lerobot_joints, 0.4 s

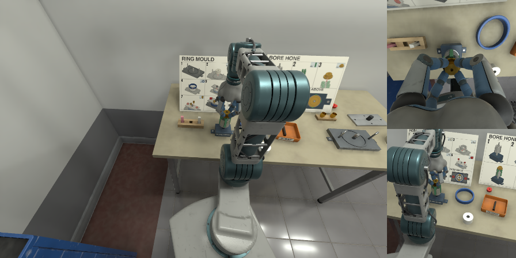R joints 25 -7 -9 116 0 73 141, 476 -154 150, 0 0 -100, -93 -38 0, 26, tips 0 -22 157, 22 0 157, 0 23 157, -22 0 157. Torso joints 485. Camera 14 142 653, 62 -18 -77, -28 -96 0
{"j1.pos": 25.2, "j2.pos": -7.5, "j3.pos": -8.9, "j4.pos": 116.1, "j5.pos": -0.4, "j6.pos": 72.9, "j7.pos": 140.6, "grip.pos": 16, "thumb_x.pos": 0.0, "thumb_y.pos": -22.0, "thumb_z.pos": 156.7, "index_x.pos": 22.2, "index_y.pos": 0.0, "index_z.pos": 157.0, "middle_x.pos": 0.0, "middle_y.pos": 22.7, "middle_z.pos": 156.9, "ring_x.pos": -22.4, "ring_y.pos": 0.0, "ring_z.pos": 157.1, "t1.pos": 485.4}

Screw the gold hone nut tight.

{"j1.pos": 23.8, "j2.pos": -5.4, "j3.pos": -9.0, "j4.pos": 116.4, "j5.pos": -0.4, "j6.pos": 72.7, "j7.pos": 147.7, "grip.pos": 6, "thumb_x.pos": 0.0, "thumb_y.pos": -7.8, "thumb_z.pos": 149.6, "index_x.pos": 0.7, "index_y.pos": -1.0, "index_z.pos": 145.8, "middle_x.pos": 0.0, "middle_y.pos": 0.2, "middle_z.pos": 145.7, "ring_x.pos": -0.2, "ring_y.pos": -1.0, "ring_z.pos": 145.0, "t1.pos": 485.2}
